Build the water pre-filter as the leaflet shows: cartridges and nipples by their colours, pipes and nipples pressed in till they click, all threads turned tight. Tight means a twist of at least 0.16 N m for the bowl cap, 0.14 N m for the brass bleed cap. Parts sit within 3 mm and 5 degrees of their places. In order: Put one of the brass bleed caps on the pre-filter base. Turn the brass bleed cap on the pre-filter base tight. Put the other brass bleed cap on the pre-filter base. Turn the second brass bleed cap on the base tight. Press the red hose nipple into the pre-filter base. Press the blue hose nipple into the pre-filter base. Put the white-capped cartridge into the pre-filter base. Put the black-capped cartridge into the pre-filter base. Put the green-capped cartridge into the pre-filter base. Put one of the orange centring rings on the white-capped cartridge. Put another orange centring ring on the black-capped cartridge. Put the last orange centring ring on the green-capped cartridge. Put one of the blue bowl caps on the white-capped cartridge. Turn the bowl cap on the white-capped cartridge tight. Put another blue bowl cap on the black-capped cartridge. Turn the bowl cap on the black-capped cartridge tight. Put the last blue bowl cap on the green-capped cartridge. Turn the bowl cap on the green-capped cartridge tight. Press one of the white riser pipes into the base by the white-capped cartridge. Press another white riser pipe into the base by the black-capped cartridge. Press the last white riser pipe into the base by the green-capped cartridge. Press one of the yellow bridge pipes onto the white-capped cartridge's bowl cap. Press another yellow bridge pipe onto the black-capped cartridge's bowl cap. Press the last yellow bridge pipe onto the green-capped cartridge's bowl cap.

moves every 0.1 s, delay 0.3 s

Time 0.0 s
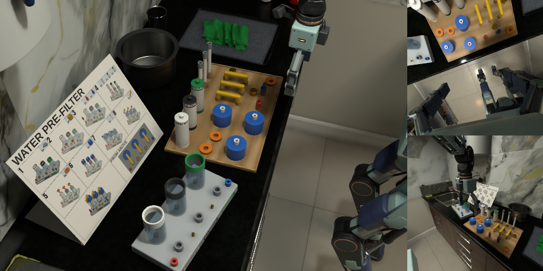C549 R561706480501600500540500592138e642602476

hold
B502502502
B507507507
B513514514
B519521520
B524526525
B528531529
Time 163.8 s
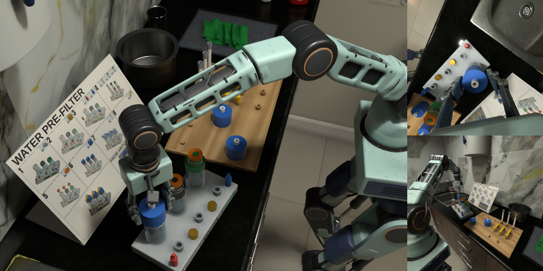C549 R470730393501600499413500450059e548642427

R499500500500507500490
R499500500500524500500
R499500500500539500500
R499500500500548500500
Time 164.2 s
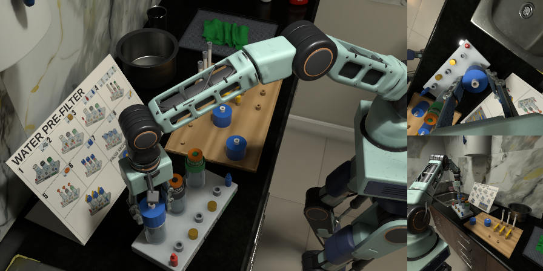C549 R470730393501600499413501451058e548642427

R500500500500552500500
R500500500500554500500
R500500500500553500500
R500500500500553500500
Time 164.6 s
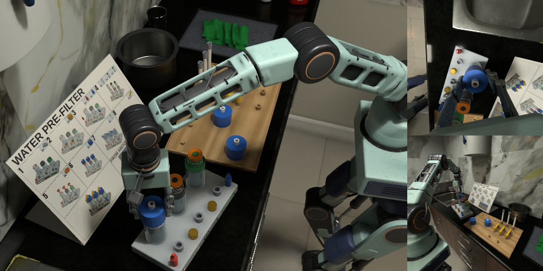C549 R470730393501600499401501510058e550642424

R500500500500553500500
R500500500500554500500
R500500500500554500500
R501500500500553500500e504502488
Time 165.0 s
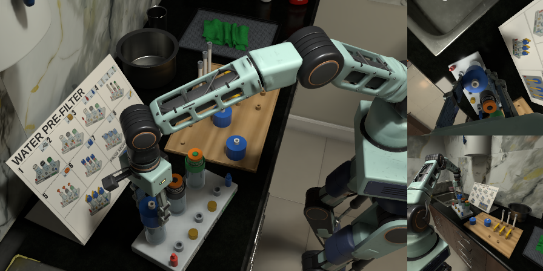C549 R470731393501600499439501579058e551642420

R501500500500553500500
R501500500500553500500
R501500499500553500500
R501500499500553500500
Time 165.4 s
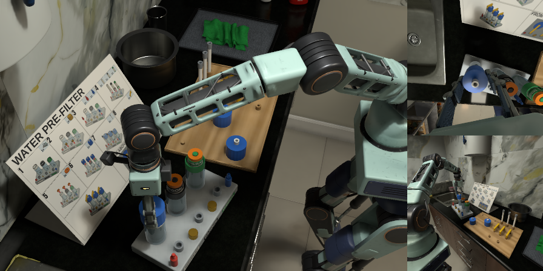C549 R470731393501600499517501599058e553643416

R501500499500553500500
R501500499500553500500
R501500499500553500500
R501500499500554500500
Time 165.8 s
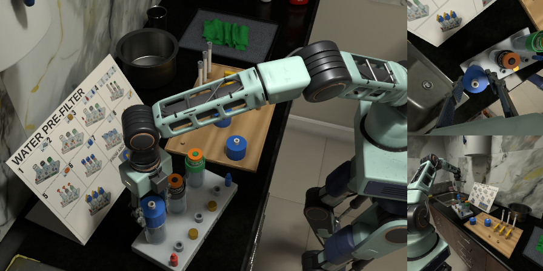C549 R470731393501600500583500556058e554644412

R501500498500554500500
R501500498500553500500e503506489
R501500498500551500500
R501500498500547500500
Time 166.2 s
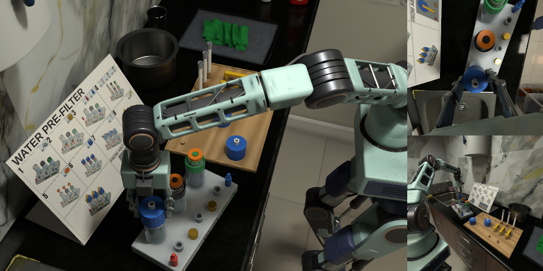C549 R470731393501600500597499477058e555646408

R500500498500537500500
R500500498500519500500
hold
hold
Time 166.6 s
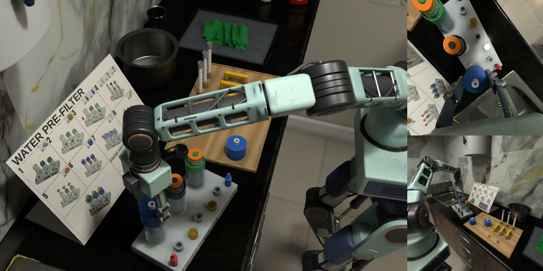C549 R470731393501600500557499418058e555648405

R500500498500500500511
hold
hold
hold
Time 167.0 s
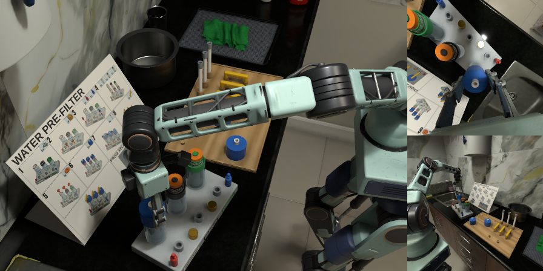C549 R470731393501600500548499412058e555648405

R500500501500498500500
R500500501500485500500
R500500501500468500500
R500500501500456500500
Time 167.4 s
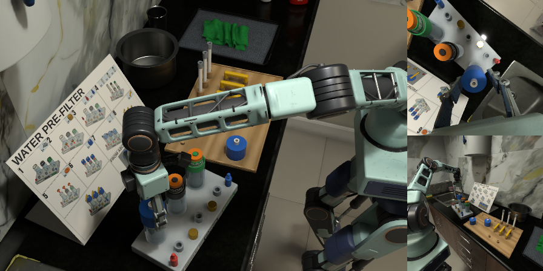C549 R470731393501600500548499412069e555648405

R500500500500450500500
R500500500500448500500
R500500501500448500500e499496506
R500499501499448500500
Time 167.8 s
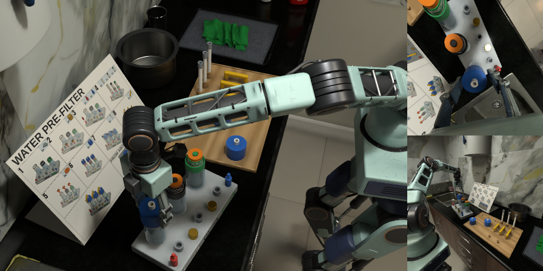C549 R470731393501600500585499447069e555646408

R500500500500447500500
R499500500500447500500
R499500499500447500500
R500500501500448500500
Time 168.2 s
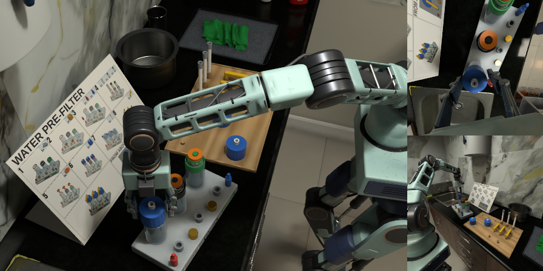C549 R470731393501600499597500525069e554644411

R500500500500447500500
R500500500500448500500
R500500500500448500500
R500500500500447500500e497499506
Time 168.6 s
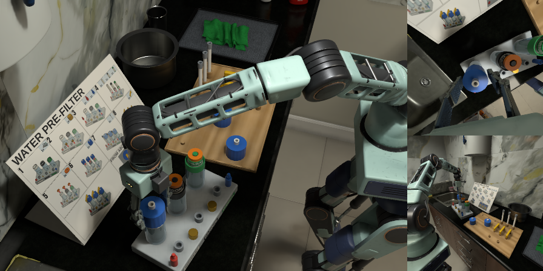C549 R470731393501600499549500587069e553643415

R499500500500447500500
R500500500500447500500
R500500501500447500500
R500500500500447500500
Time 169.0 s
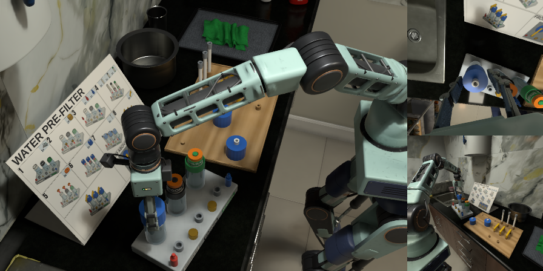C549 R470731393500600499471501596069e551642419

R500500499500447500500
R500500500500451500500
R500500500500457500500
R500500500500473500500
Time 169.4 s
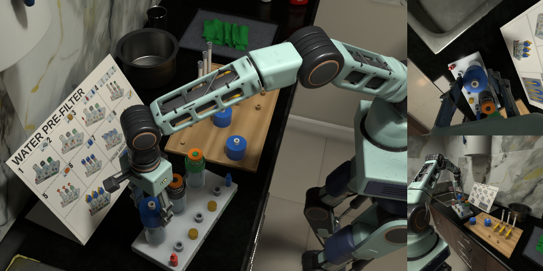C549 R470731393501600499411501545069e550642423

R500500500500489500500
hold
hold
R500500500500501500460
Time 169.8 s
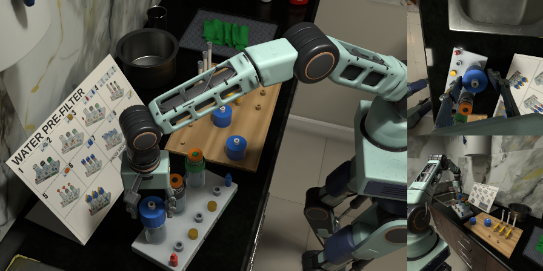C549 R470731393501600499400501494070e549642425

R500500500500501500460
R500500500500500500460
R500500500500500500460
R500500500500500500490
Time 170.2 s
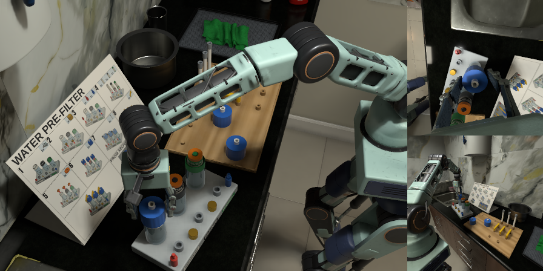C549 R470731393501600499400501494067e549642425

R500500500500500500490
R500500500500501500490
R500500500500513500500
R500500500500530500500
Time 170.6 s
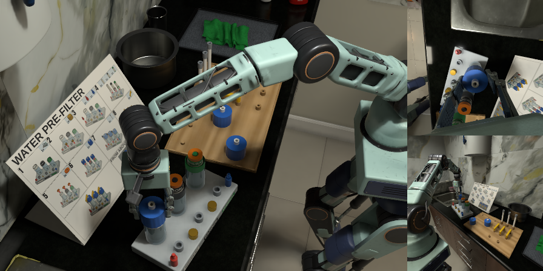C549 R470731393501600499400501493058e549642425

R500500500500541500500
R500500500500546500500
R500500500500548500500
R500500500500549500500e504501488
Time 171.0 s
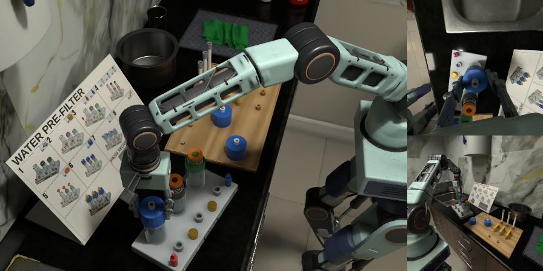C549 R470731393501600499403501524058e550642424

R500500500500549500500
R500500500500548500500
R501500500500549500500
R501500500500549500500
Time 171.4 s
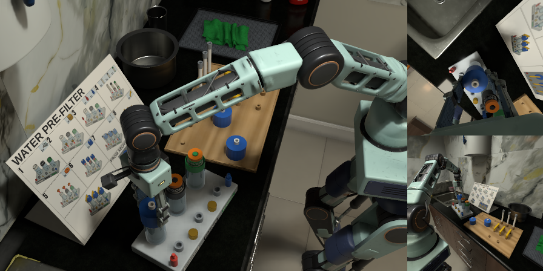C549 R470731393501600499444501583058e551642419

R501500500500549500500
R501500500500550500500
R501500499500550500500
R501500499500549500500
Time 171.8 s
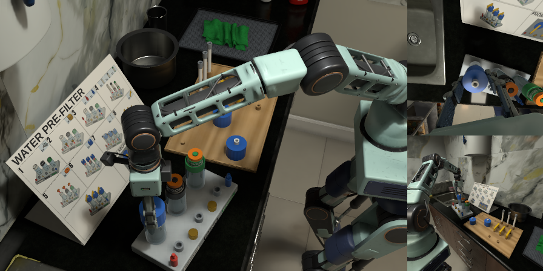C549 R470731393500600499515501599058e553642416

R501500499500548500500
R501500499500549500500
R501500499500549500500
R501500499500548500500e503505489
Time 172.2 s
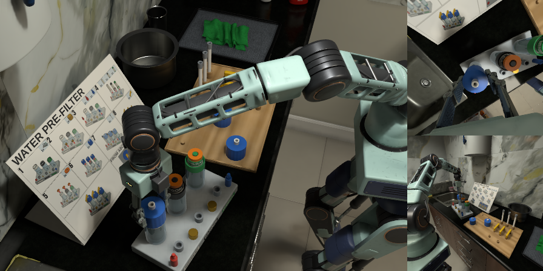C549 R470731393500600500579500562058e554644412

R501500498500548500500
R501500498500548500500
R501500498499539500500
R501500498499527500500
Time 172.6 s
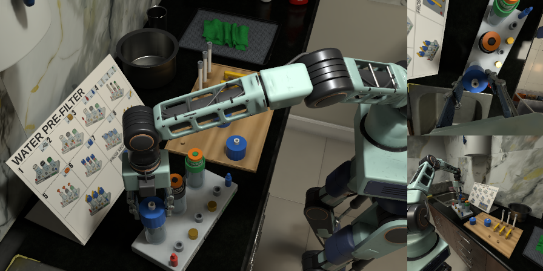C549 R470731393501600500600499492058e555646408

R501500498500515500500
hold
hold
R500500498500500500512
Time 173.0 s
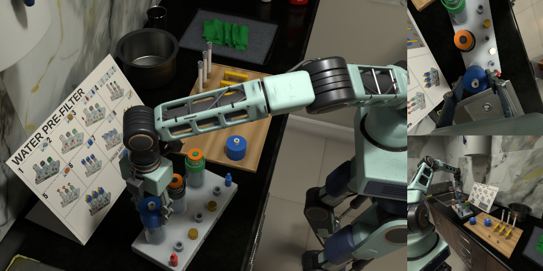C549 R470731393501600500583499444058e555647406

hold
hold
hold
R500500501
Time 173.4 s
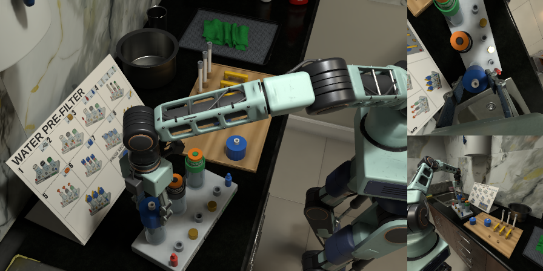C549 R470731393501600499582499442064e555647406

R500494501
R500487500
R501474501500499500500
R502463503500497500506
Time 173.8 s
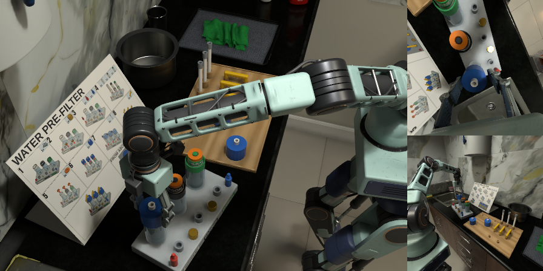C549 R470731393501600500582499442070e555646407

R508465511500487500500
R515477521500475500500
R521491529500463499500
R525502534501456499500
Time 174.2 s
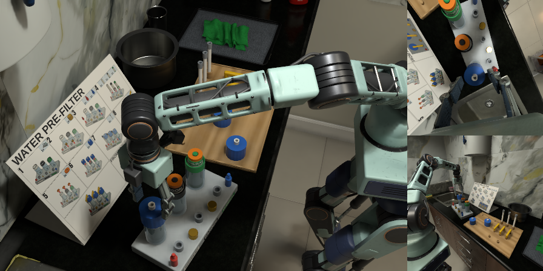C549 R471719394500600500584500446076e558640409

R527507537501452500500e522470517
R528507538501451500500
R529507538501451499500
R528507537501452499500
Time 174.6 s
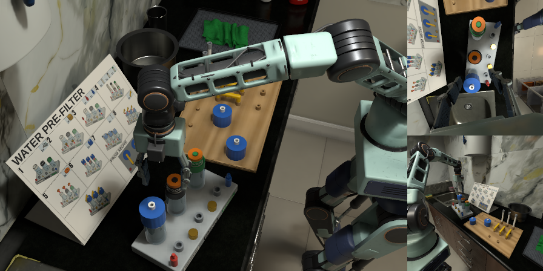C549 R480716407500600500600500502076e567626416

R528508538501451499500
R528507538500451499500
R528507537500451499500
R528507538501451499500
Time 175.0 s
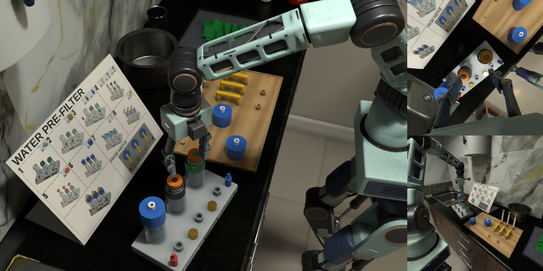C549 R493719424500600500572500569076e576615428

R528508538501451499500
R528511539501451499500
R530521540500456499500
R530532539500463499500
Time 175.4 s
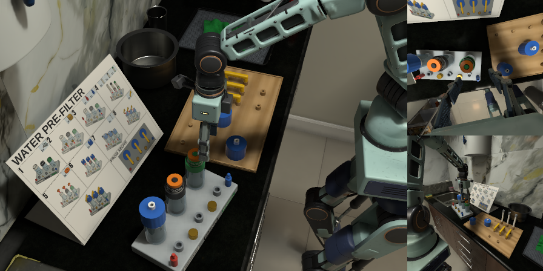C549 R505723440500600500506500600076e583609440

R526539534501474500500
R520539527501486500500e486506506
R512530517500494499500e485507502
R507520509
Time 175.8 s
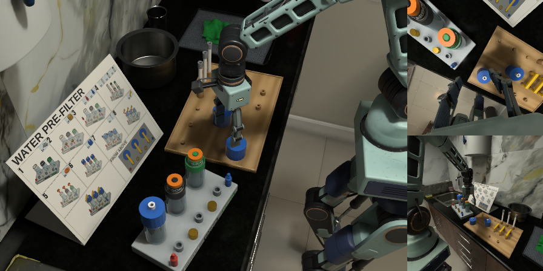C549 R518734458500600500446500584076e584608448

R503509504
R501503501
R500500500
hold
